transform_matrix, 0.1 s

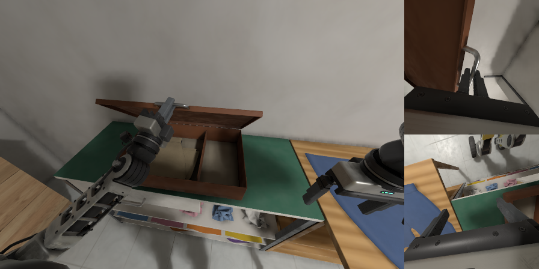R 300 -270 252, 0 0 -100, 0 100 0, 110. L 461 169 377, 93 -17 32, -32 0 95, 10. Base. Head 10 42. Camera 122 15 580, 73 13 -67, 17 -98 0
right matrix: -1.000 0.000 0.000 0.300 0.000 1.000 0.000 -0.270 0.000 0.000 -1.000 0.252; gripper: 0.110
left matrix: 0.161 -0.322 0.933 0.461 0.985 -0.001 -0.171 0.169 0.056 0.947 0.317 0.377; gripper: 0.010
base: 0.000 0.000 0.000
head: 0.174 0.734

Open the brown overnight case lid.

right matrix: -1.000 0.000 -0.001 0.300 0.000 1.000 0.001 -0.270 0.001 0.001 -1.000 0.252
left matrix: 0.138 -0.271 0.953 0.488 0.989 -0.008 -0.146 0.169 0.047 0.963 0.267 0.401; gripper: 0.008
